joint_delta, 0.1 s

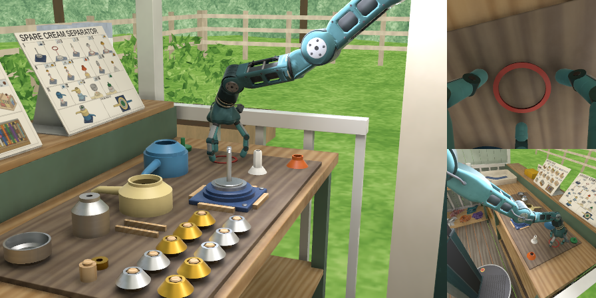R joints -21 40 36 -33 -48 -124, 604 155 36, 0 0 -100, -95 30 0, 97, tips 0 -57 153, 49 28 153, -49 28 152. Torso joints 811. Base. Camera -604 1316 491, 70 -67 -26, -69 -72 0

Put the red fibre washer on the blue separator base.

R500510466486520521501t500500500i500500500m499500500 B500500500
